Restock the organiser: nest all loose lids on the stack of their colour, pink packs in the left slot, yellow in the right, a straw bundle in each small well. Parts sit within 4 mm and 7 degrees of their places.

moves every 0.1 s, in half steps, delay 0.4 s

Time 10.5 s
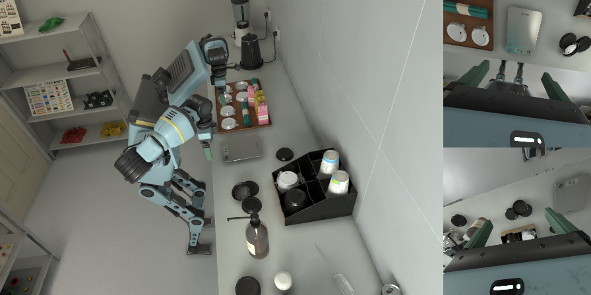C545 R460714464501600500499500600110e404675413 L473709544500600501501501400110e459676617

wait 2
R500500498
R499500494502502500500
R499500488502504498500
R500500484502506498500e485508492
R498500482504508498500e481508492
R496500479504510496500e479512488
R497502476506510497500e479516486
R497504474506510497500e477520486
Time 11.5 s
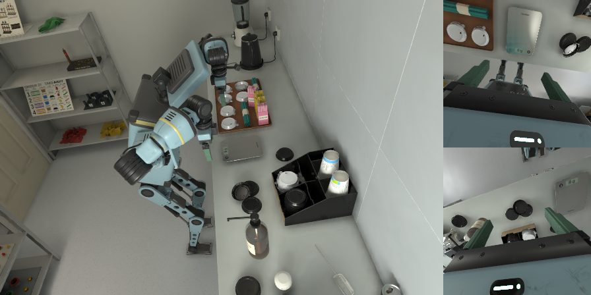C545 R460713463501600501501499600110e403676412 L473709544500600501501501400110e459676617

R497504472508512497500e478526484
R495506469508512497500e476530481
R495508467510512497500e476532481
R495510469510512497500e478536480
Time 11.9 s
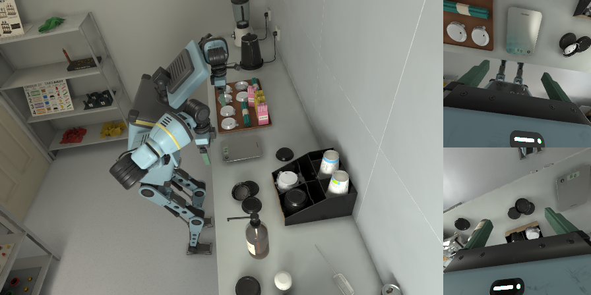C545 R459714458504600505508495600110e399679409 L473709544500600501501501400110e459676617

R495514469512512499500e480538480
R497518472512510499500e482542478
R499520474514510497500e484548478
R498522478514510499500e488550479
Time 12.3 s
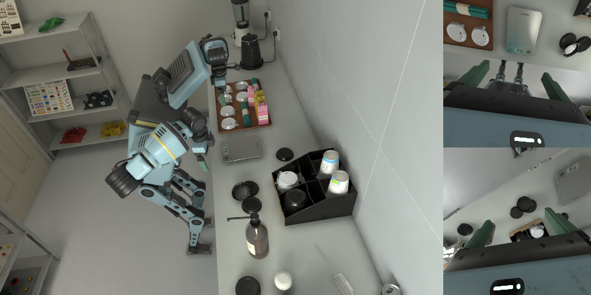C545 R458715452507599511516488598110e393685405 L473709544500600501501501400110e459676617

R500524482514508499500e494552481
R503526486514504499500e500554482
R507528491514502501500e506554483
R510528497514502501500e512552485
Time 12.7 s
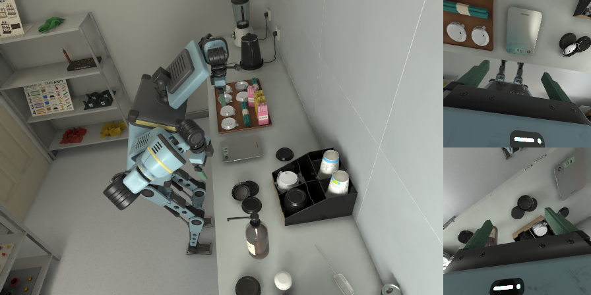C545 R457719445509597521524478594110e389695400 L473709544500600501501501400110e459676617

R512530503514500501500e517552488
R513530509512498501500e525548491
R516528516510496501500e531548491
R518524520510492503500e539540494
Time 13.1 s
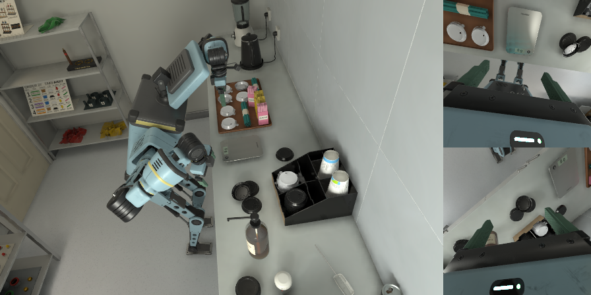C545 R458724442510594531528467590110e389707396 L473709544500600501501501400110e459676617

R520522524508490503500e545536495
R521520530504490502500
R522518535502490502500
R522516537500488502500e550516505 Le500500498
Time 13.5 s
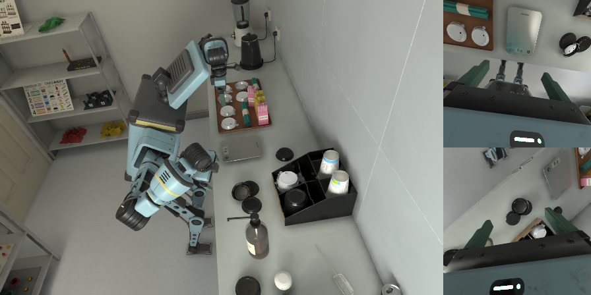C545 R461731444509591540527459587110e394718394 L473709544500600501501501400110e459676617

R520514538498488502500e550508505
R520510540496486502500e555498508
R518508538494486501500e553494510
R516506536490488499500e549488511
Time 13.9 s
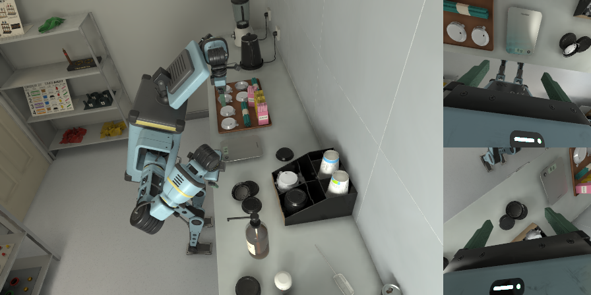C545 R466735450504590544521456587110e405725394 L473709544500600501501501400110e459676617

R515504534488490499500e547482513
R513500532488490499500e543476515
R513500528486490499500e541472516
R512502523484492498500e537470516
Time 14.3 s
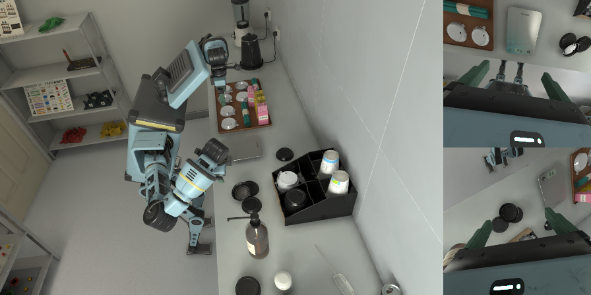C545 R470738458498591542513459590110e416725396 L473709544500600501501501400110e459676617

R510500521484494498500e530468517 Le498498502
R508498517484494498500e526466517 Le496500500
R508496515484494498500e521466514
R507496511484496496500e518466516
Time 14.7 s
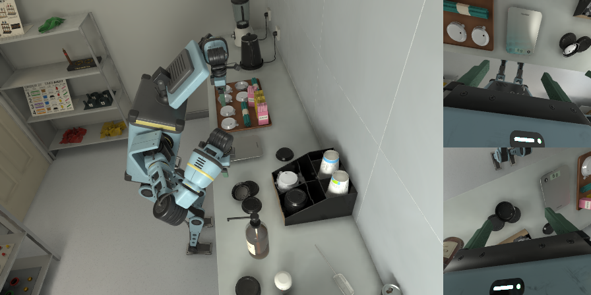C545 R473738465496595532506468595110e426720399 L473709544500600501501501400110e459676617

R507496509484498496500e514468516 Le504504498
R506496505486498499500e512468515
R506496503488498499500
R506494503488500497500e505472511
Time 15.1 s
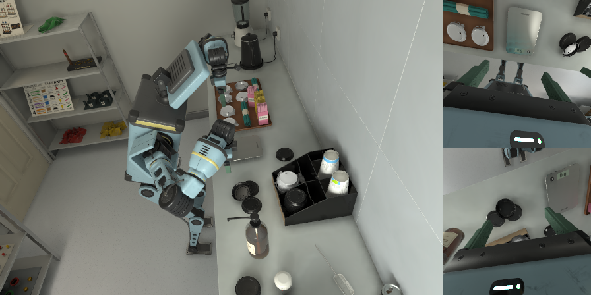C545 R475738469496598520501480598110e432713403 L473709544499600501501501400110e459676617

R504498500488500497500
R502496500490500497500e501478508
R502498500492500497500
R502498500494500499500
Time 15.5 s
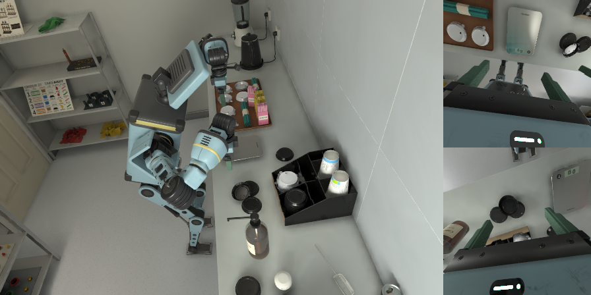C545 R477737471497600510499490600110e435706406 L473709544500600501501501400110e459676617

R502498498496500500500e498486504
Re496490502
hold
hold
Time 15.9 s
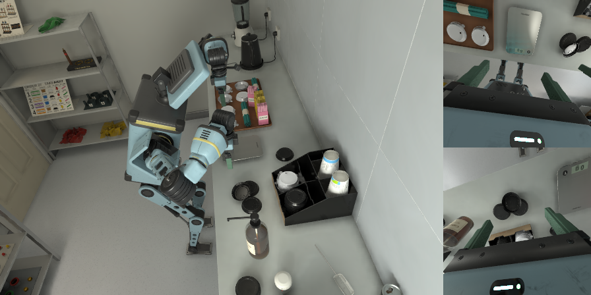C545 R477736471500600502499498600110e436701408 L473709544500600501501501400110e459676617

R500500500
hold
L500502502
L505508509500502500500
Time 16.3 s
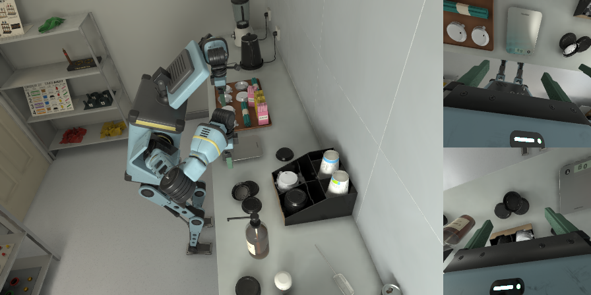C545 R477736471500600500499500600110e436700409 L473709544500600501501501400110e459676617

L512518521500504500500
L520532540500506500500
L528546559500510500500
L534558576500512500500
L537562588500514500500
L534562596500514500500e489548583
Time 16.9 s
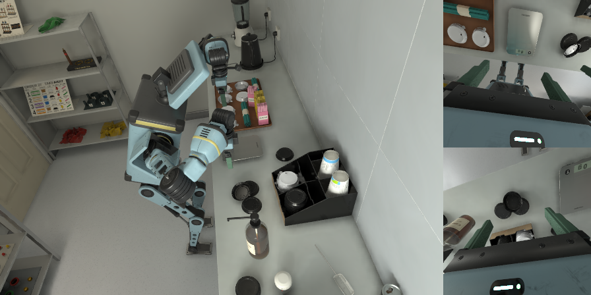C545 R477736470500600500499500600110e436700409 L474711546500600501499501400110e460678619

L528560599500512500500
L522556601500512500500
L519556603502512500500
L513554604502510500500
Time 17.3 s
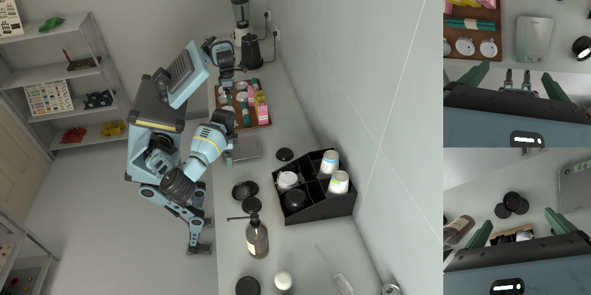C545 R477736471500600500499500600110e436700409 L481723561500600500491500400110e461688634

L507552605500510500500e448544577
L499550606500512500500
L493550606500512500500
L487550605500510500500
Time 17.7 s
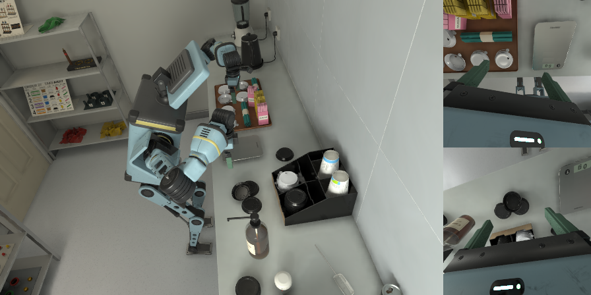C545 R477736471500600500499500600110e436700409 L487735583500600500481500402110e456699652

L481552605502510500500
L473552602502510500500
L465552599500510500500e411536547
L459552598500512498500e403532540
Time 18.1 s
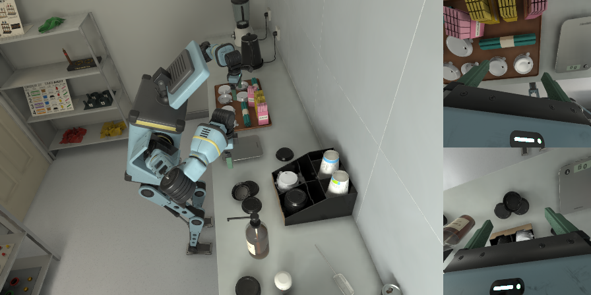C545 R477736471500600500499500600110e436700409 L487747606500600500473500404110e444709668

L454554594500512498500
L451558587500512500500
L445558585502512500500
L448554573502512500500
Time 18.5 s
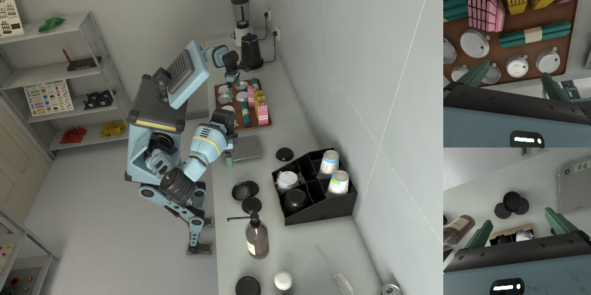C545 R477736471500600500499500600110e436700409 L482758629499600500466500406110e426719680

L453546559500510500500
R500500500 L466534541500506500500
L477522524502504500500
L491510509
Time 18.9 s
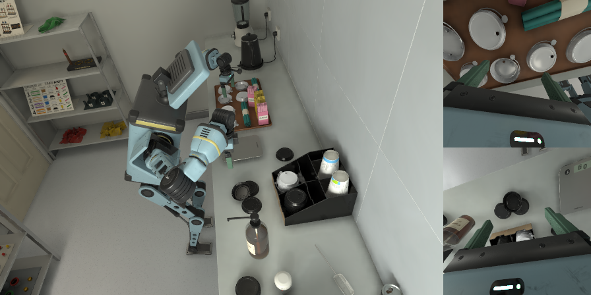C545 R477736471500600500499500600110e436700409 L471771649500600500457500410110e404726686

L498502502
hold
hold
L500508500500500500497
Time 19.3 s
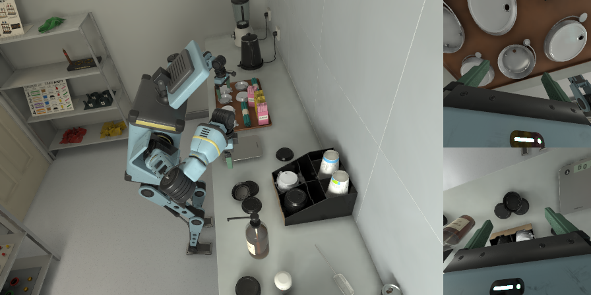C545 R477736471500600500499500600110e436700409 L463779659500600500452500412110e391729686

L500516500
L500526500
L500534500498502500497
L498538500
L498536500
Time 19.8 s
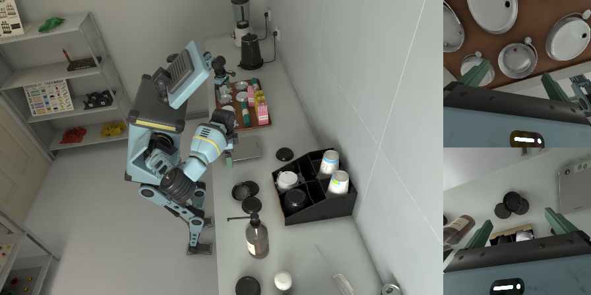C545 R477736471500600500499500600110e436700409 L463780659500600500452500412109e390729686

L500530500
L500524500
L500516500
L500508500
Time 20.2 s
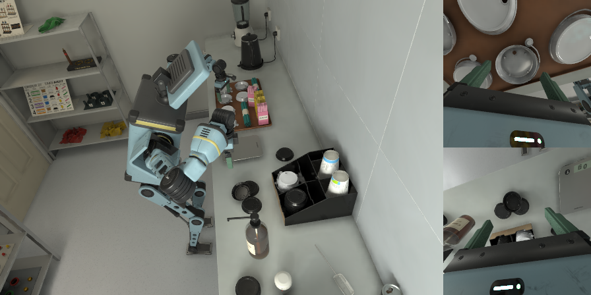C545 R477736471500600500499500600110e436700409 L463787659500600500451500413104e390730686

L500504500
hold
hold
L500498500500500500497
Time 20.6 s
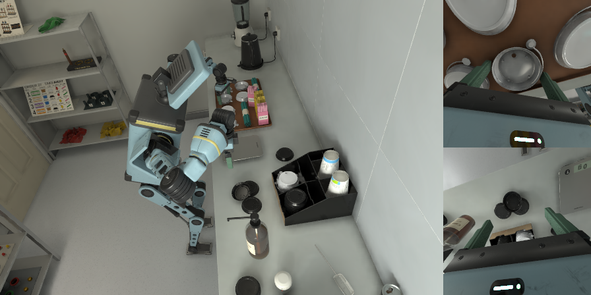C545 R477736471500600500499500600110e436700409 L463792659500600499451500413104e390730686

L500498500500500500496
L500500500
L500500500500500500497
hold
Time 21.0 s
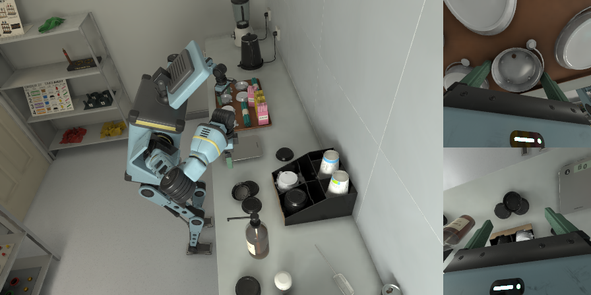C545 R477736471500600500499500600110e436700409 L463793659500600499451500413104e390730686

L500500500500500500497
hold
hold
hold
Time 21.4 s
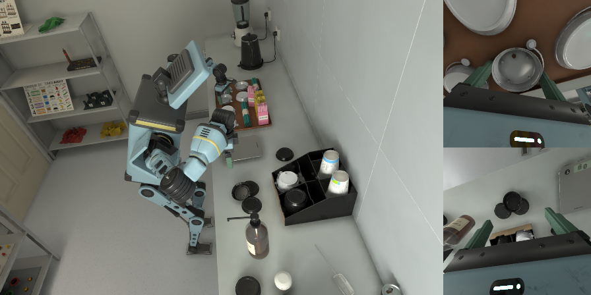C545 R477736471500600500499500600110e436700409 L463792659500600499451500413097e390730686

hold
L500500500500500500497
L500500500500500500496
L500500500500500500509
L500500500500500500497
hold
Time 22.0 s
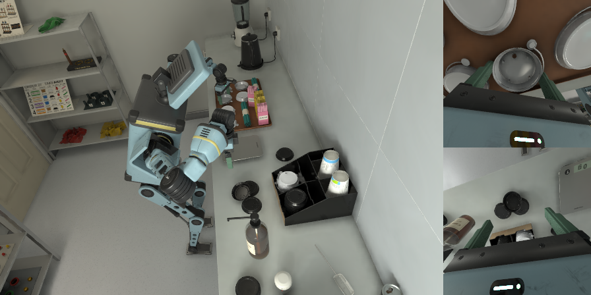C545 R477736471500600500499500600110e436700409 L463792659500600499451500413094e390730686

hold
L500500500500500500496
L500500500500500500509
L500500500500500500497
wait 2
L500500500500500500496
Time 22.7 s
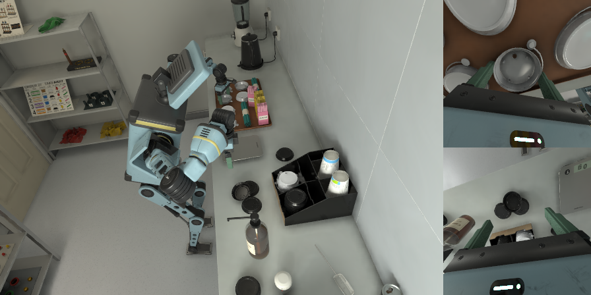C545 R477736471500600500499500600110e436700409 L463792659500600499451500413089e390730686

L500500500500500500509
L500500500500500500497
L500500500500500500496
L500500500500500500509
L500500500500500500497
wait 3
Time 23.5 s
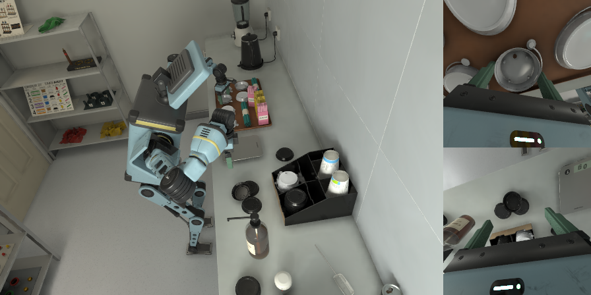C545 R477736471500600500499500600110e436700409 L463792659500600499451500413086e390730686

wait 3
R501500506504504500500 L500492500500500500503
R505498513512512503500 L502482498
R508496523521520506500 L507468489498508500500
R509494533529528509500 L513456475494516499500
R511492543535536514500 L525446456488528497500
R513492548540540518500 L535442439483540494500
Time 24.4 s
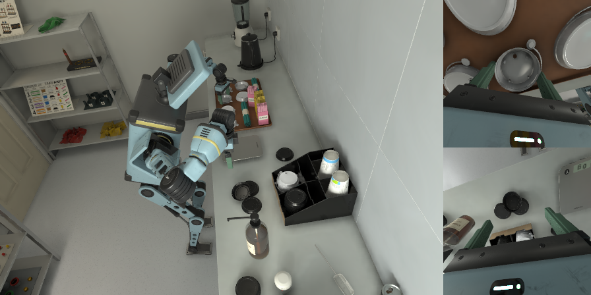C545 R477736471500600501500499600110e436700409 L463792659500600500451500413088e390730686

R515490550542540521500 L542440424481550492500
R515488550542540523500e497514494 L545440412479556488500
R515488550541538527500e497514494 L546440408477556486500
R515486550543536531500e499518494 L544440404478558482500
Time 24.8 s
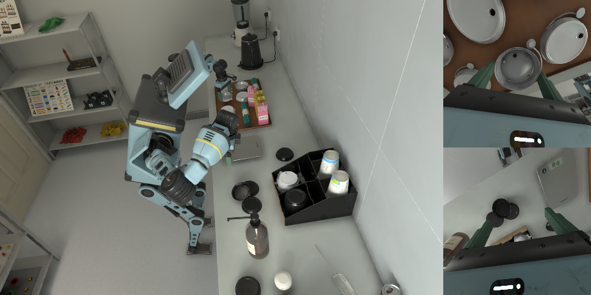C545 R479735478495597522521479596110e436702408 L466783653501600495441496419088e393729686

R515486548541532534500 L543440402478556480500e564476489
R515484548540532536500 L543438400478556478500e564472487
R515484548540528538500 L541440400479554474500e562474482
R515486546540526540500 L537442399479552472500e561480476
